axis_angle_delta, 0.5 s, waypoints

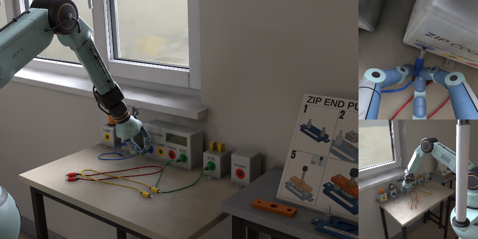R 621 108 46, 43 -7 -90, -8 -100 4, 5, tips 0 -15 145, 6 7 145, -5 6 143. Base. Camera -389 -1087 653, 68 67 -30, 70 -72 -3

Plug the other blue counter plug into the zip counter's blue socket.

position: 2.2 0.2 -0.1; rotation: 0.49 -0.85 -0.19 0.1; gripper: 3.4; thumb: 0.0 3.1 -2.2; index: -3.2 -2.3 -3.5; middle: 3.0 -2.1 -3.1
base: 0.0 0.0 0.0
